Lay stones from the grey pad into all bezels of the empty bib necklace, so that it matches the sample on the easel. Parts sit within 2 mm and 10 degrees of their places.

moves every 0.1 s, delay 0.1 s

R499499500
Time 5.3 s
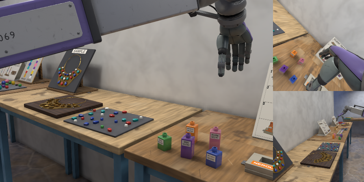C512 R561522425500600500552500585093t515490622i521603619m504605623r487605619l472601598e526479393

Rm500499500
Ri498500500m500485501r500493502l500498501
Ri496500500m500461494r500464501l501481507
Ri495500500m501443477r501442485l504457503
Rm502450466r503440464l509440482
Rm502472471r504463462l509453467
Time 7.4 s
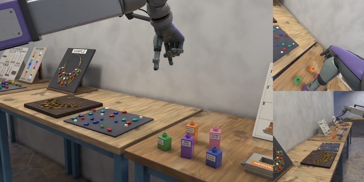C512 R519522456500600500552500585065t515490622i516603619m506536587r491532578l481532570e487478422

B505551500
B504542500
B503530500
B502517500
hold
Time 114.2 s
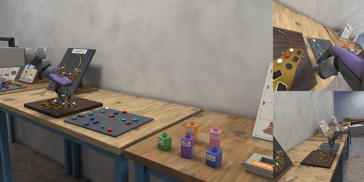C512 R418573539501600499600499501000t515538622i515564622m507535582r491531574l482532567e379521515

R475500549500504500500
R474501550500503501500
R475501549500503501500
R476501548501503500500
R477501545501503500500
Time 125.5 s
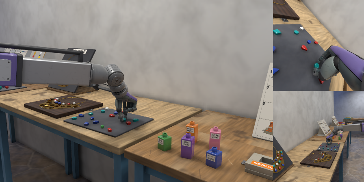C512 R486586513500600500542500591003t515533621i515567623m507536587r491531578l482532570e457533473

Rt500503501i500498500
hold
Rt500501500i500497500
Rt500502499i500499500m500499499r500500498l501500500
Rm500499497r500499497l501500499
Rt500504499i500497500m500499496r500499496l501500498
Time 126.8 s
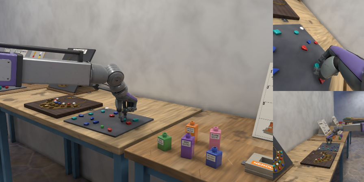C512 R486586513500600500542500591000t515536622i515565623m507535582r492531574l482532566e457533473

R499488500
R498481501
R495477503500499500500
R487476509500497500500
R477480517500493500500
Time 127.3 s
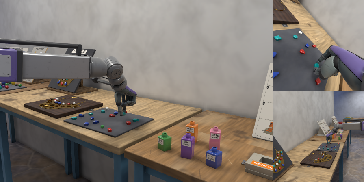C512 R485578514500600500541500591000t515536622i515565623m507535582r492531574l482532566e456527474

R467486524500489500500
R461493528500487500500
R457495532501485500500
R457496533501485500500
R456497533500485500500
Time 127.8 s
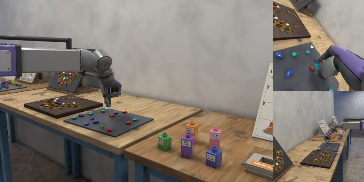C512 R467573528501600500521500598000t515536622i515565623m507535582r492531574l482532566e446522483

R456498533500485501500
R456499533500484501500
R457501533501484501500
R457502532501485501500
R458502531501485500500
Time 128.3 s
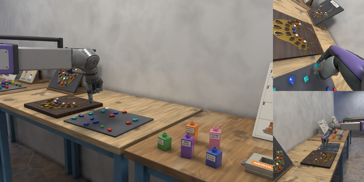C512 R447573543501600500496500600000t515536622i515565623m507535582r492531574l482532566e433522498

R462501528500485500500
R466502525500485501500
R474505520501485501500
R480509514501485501500
R489511508501488501500
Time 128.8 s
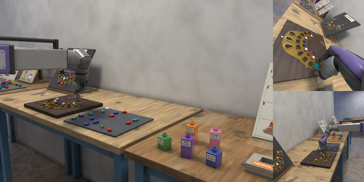C512 R428576558500600500468500595000t515536622i515565623m507535582r492531574l482532566e424523512

R496511502500491500500
R500506499
R500502499
hold
hold
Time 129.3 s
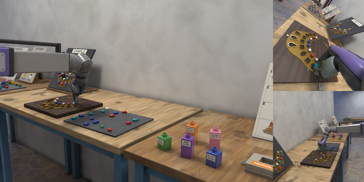C512 R425579560500600500458500591000t515536622i515565623m507535582r492531574l482532566e425527516

hold
hold
hold
R501498498
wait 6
R498501498500501500500
R496502498500502500500
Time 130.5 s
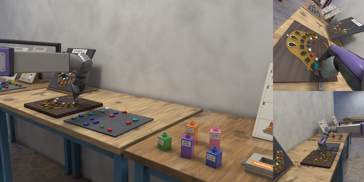C512 R426579559500600500458500591000t515536622i515565623m507535582r492531574l482532566e425527516

R496503498
R498503498500501500500
R499503498
R500503499
R500502499
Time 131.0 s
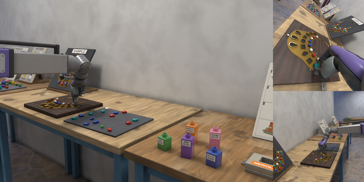C512 R424581559500600500460500592000t515536622i515565623m507535582r492531574l482532566e424529515

R500502499
hold
hold
hold
Rt500499500i500501500
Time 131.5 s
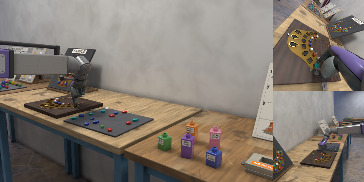C512 R424582559500600500460500592000t515536622i515565623m507535582r492531574l482532566e424530515

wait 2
Rt501499500i500501500
hold
Rt500498500
Ri500501500
Rt499498500
Rt499499500
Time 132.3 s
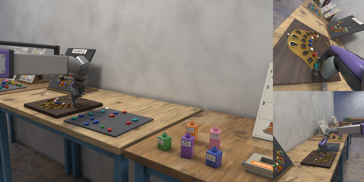C512 R424582559500600500460500592004t515532622i515568623m507535582r492531574l482532566e424530515

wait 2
R500492499i500501500
R500486498
R503481492
R506480483500501500500t500501500
R511483471500504500500i500501500
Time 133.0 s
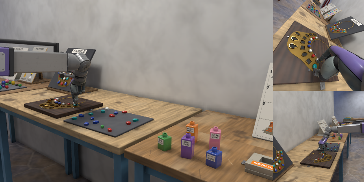C512 R425579559500600500460500592004t514532622i515568623m507535582r492531574l482532566e424526514

R515489461500508500500
R520493451500512500500
R521495447500516500500
R522496444500518500500i501501500
R522498444500518500500
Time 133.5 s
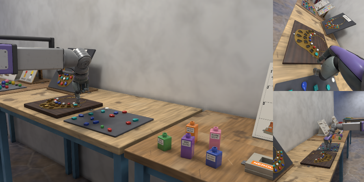C512 R433573538500600500475500597004t515533622i515569623m507535582r492531574l482532566e426521493

R523501444500517500500
R523502444499518500500
R521503448499518500500i501501500
R518504453499518500500
R514508463499518500500
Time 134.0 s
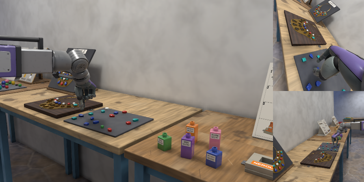C512 R444573510500600501507499600004t515533622i516570623m507535582r492531574l482532566e426522467

R511511473499518500500
R507514485499515499500i501501500
R502514494500510499500
R500509499500505499500
Ri501501500
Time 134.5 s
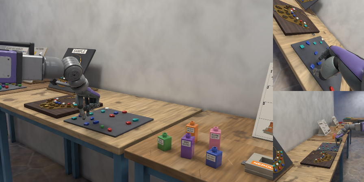C512 R449579498500600501533500594005t515533622i518571623m507535582r492531574l482532566e422526456

hold
Rt500499500
Ri501501500
hold
hold
R499500500i501501500
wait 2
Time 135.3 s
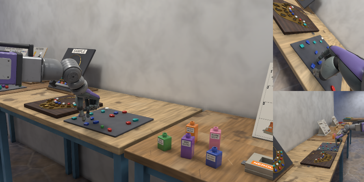C512 R449580498501600500535499594007t514532622i520573623m507535582r492531574l482532566e422527457

R500500500
Ri501500500
hold
Rt500495500i494500500m500502504r500501504l500501504
Ri494498500
hold
Ri499496500
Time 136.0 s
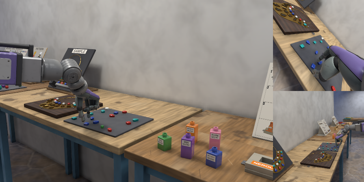C512 R449580498501600500535499594011t514528622i516573623m507536586r492532578l482532570e422527457

Ri500496500l500500501
hold
hold
R500504501
R499509502
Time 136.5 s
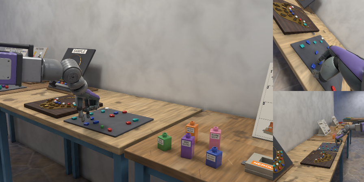C512 R449580498501600500535499594010t514527622i515568623m507536586r492532579l482532570e422527457

R499511502
R499510502
R500508501
R500506500
R500503499
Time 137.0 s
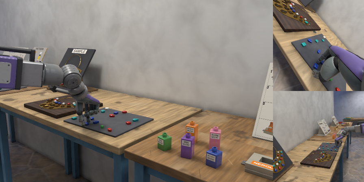C512 R449585499501600500535499594010t514527622i515568623m507536586r492532579l482532570e422531458

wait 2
Rt501502500i500497500
Rt500505500i500494499
Rt500505500i500494499
Rt500505500i500497500
Rt500505500i500501500
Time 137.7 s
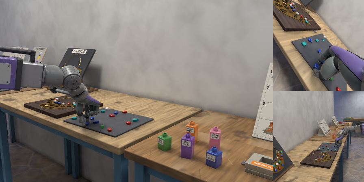C512 R449586499501600500535499594004t515531622i516563622m507536586r492532579l482532570e422532458

Rt500505500i500501500
Rt500505500i500497500
Rt500502499i500498500r500500499
Ri500497500m500499498r500499497l501500498
Rm500499497r500499496
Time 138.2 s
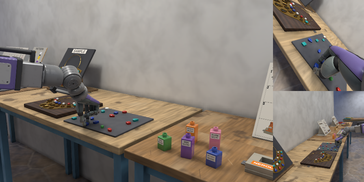C512 R449586499501600500535499594000t515535623i515564622m507536586r492532579l482532570e422532458

Rt501503499i501496500r500499496l501500497
Rt501504499m500499498
hold
hold
hold
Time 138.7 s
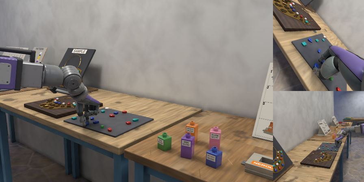C512 R449586499501600500535499594000t515535622i516563622m507535583r492531575l482532567e422532458

R500498500
R500494500
R500488500
R499482501
R497477504
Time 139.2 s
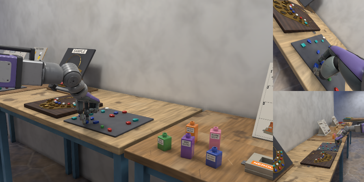C512 R449583500501600500535499594000t515535622i516563622m507535583r492531575l482532567e422530458

R492477514500499500500
R486480525500496500500
R480486536500493501500
R477492542500492500500
R475496546500491500500
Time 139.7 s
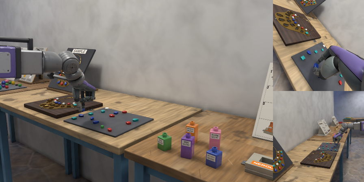C512 R442574511500600500529500596000t515535622i516563622m507535583r492531575l482532567e419522466

R474497548500491500500
R474498548501490501500
R473500548501490501500
R474501548501490500500
R475502545501491500500
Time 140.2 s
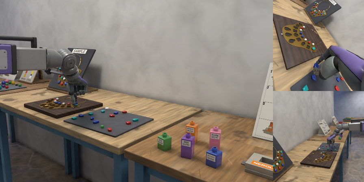C512 R429573536500600499512501599000t515535622i516563622m507535583r492531575l482532567e413521487

R477502541501491500500
R479503537501491501500
R484506529501490501500
R489509521501491500500
R494511511501493500500
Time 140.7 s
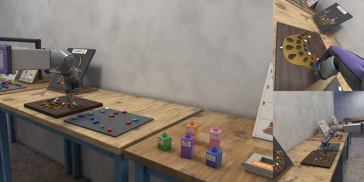C512 R419576555500600500495500600000t515535622i516563622m507535583r492531575l482532567e409523506

R497511504501495500500
R500507500500497500500
hold
hold
R500499498501500501500
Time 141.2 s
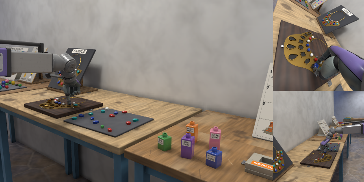C512 R418580557501600500489500599000t515535622i516563622m507535583r492531575l482532567e410527509

hold
hold
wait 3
R501498499
hold
hold
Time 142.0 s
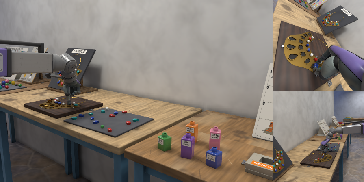C512 R418579557500600501489499599000t515535622i516563622m507535583r492531575l482532567e410527509

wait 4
R499501499
R497503499
R497503499
R498503499500501499500
R500503499
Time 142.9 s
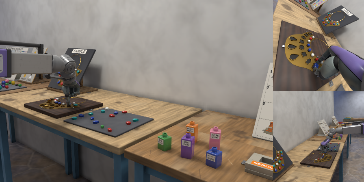C512 R417581557500600501489499599000t515535622i516563622m507535583r492531575l482532567e410528509

R500503499500500500500
hold
R500501499
hold
hold
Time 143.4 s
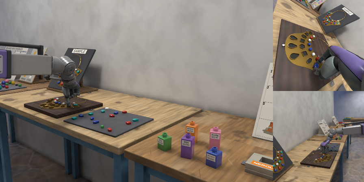C512 R417582557500600500490500599000t515535622i516563622m507535583r492531575l482532567e409529509

hold
Rt500498500i499501500m500500499r500499498
Rt501498500
hold
Rt500498500i500501500
hold
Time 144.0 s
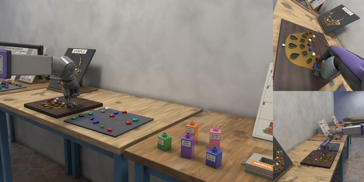C512 R417582557500600500489500599001t516533622i516564622m507535582r492530574l482532566e409529509

hold
Rl501500500
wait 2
R500494499t500497499i500502500m499501505r499501503l500501502
R501489499t500495500i500504501
R503483497r499501503l500501502
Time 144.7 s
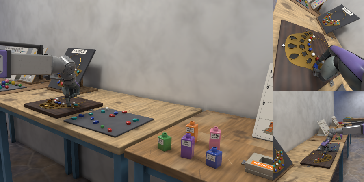C512 R417581557500600500490500599005t515530622i516565623m506535584r492530575l482532567e409529509

R507481493500501500500m500501501r500501502l500500502
R515482487500504500500
R523486481500507500500
R530491475500512500500l500500502
R535495471500516500500
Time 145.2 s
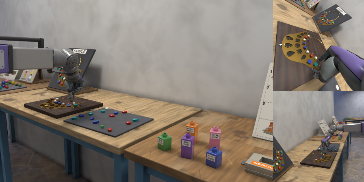C512 R424573551500600500497500600010t515527622i516568623m506536587r491532578l482532569e413522505

R537498469500518500500
R537500469500518500500
R534503472500518500500
R530505476500518499500
R522509482499518499500
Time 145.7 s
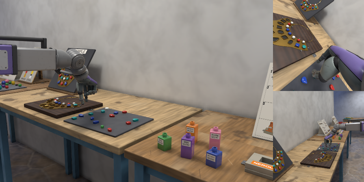C512 R442574537499600501527499596010t515527622i516568623m506536587r491532578l482532570e420522491

R514513487499517499500
R507514494500514499500
R502512498500511499500
hold
R499502499500502500500
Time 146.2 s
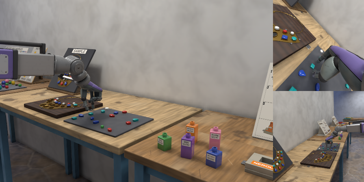C512 R447580533500600500550500586010t515527622i516568623m506536587r491532578l482532570e420527488

hold
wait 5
R500504502
R500509504
R499512504
R499511502
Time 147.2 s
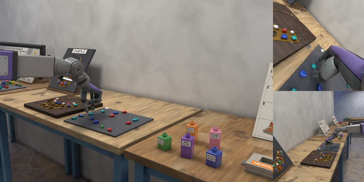C512 R447582533500600500551500586010t515527622i516568623m506536587r491532578l482532570e419529489

R500509500
R500507499
R500503499
hold
hold
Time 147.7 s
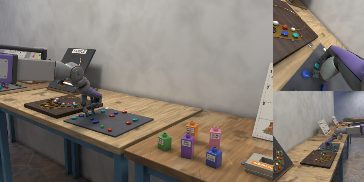C512 R447586534500600500551500586010t515527622i516568623m506536587r491532578l482532570e419532490

Rt500504500i500495499
Rt500505500i500494499
Rt500505500
Rt500506499i500501500
Rt500506499i500501500
Rt500505500
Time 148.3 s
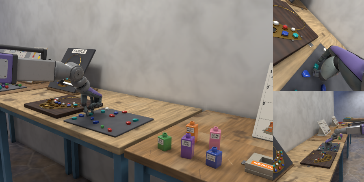C512 R447586534500600500551500586004t515531622i516563622m506536587r491532578l482532570e419532490

Rt500504500i499506501
Rt500504500
Rt500505500
Rt500505500
Rt500505500
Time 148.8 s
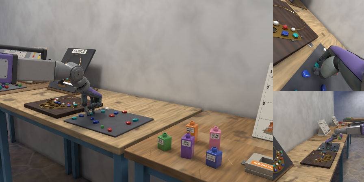C512 R447586534500600500551500586002t515536622i515570623m506537587r491532578l482532570e419532490

Rt500505500
Rt500505499
Rt500506499
Rt500504498i501494499m500499499r500499498l501500500
Rm500498497r500499497l501500498
Rm500498496r500499496
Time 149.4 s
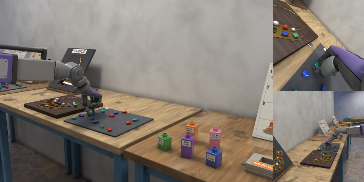C512 R447586534500600500551500586000t515540623i515569623m506537587r491532578l482532570e419532490

Ri500497500r500499496l501500498
hold
Rm501499498
hold
hold
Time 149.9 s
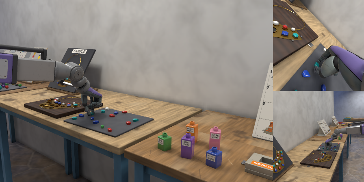C512 R447586534500600500551500586000t515539622i515567623m506535584r492531575l483532567e419532490

hold
R500499500
R500494500
R500488500
R499482500
R496478501
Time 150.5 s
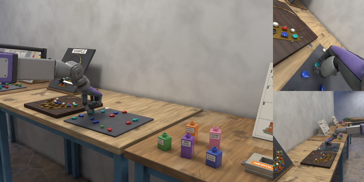C512 R447584534500600500551500586000t515539622i515567623m507535583r492531575l483532567e419531490

R487477506
R476479511500499500500
R465485517
R458490521500498500500
R454495524500498500500
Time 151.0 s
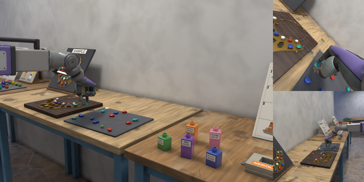C512 R438574539500600500550499587000t515539622i515567623m507535583r492530575l483532567e412522493

R453498524500497500500
R453500524
R455501522500498501500
R459502520500497501500
R464504518
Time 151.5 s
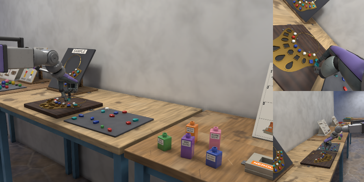C512 R415573551501600500547500588000t515539622i515567623m507535583r492530575l483532567e392522503

R471507514501498501500
R479509510501498500500
R489511505500498500500
R495511502500498500500
R500507500
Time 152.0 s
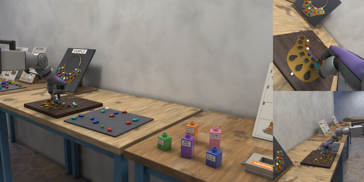C512 R401578558501600500543500590000t515539622i515567623m507535583r492530575l483532567e382525508

hold
hold
hold
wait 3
R499501499
R498502500500499500500
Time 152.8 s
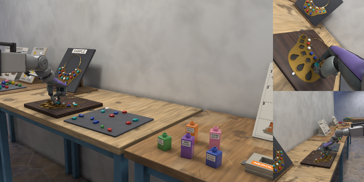C512 R401580558501600500542500591000t515539622i515567623m507535583r492530575l483532567e383527508

R498503500
R499503499500499500500
R500503499
R501502499
R501502499
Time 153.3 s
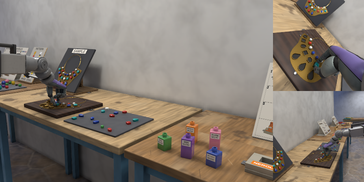C512 R401582559501600500541500591000t515539622i515567623m507535583r492530575l483532567e382528509

hold
R500501499
R500500499
hold
hold
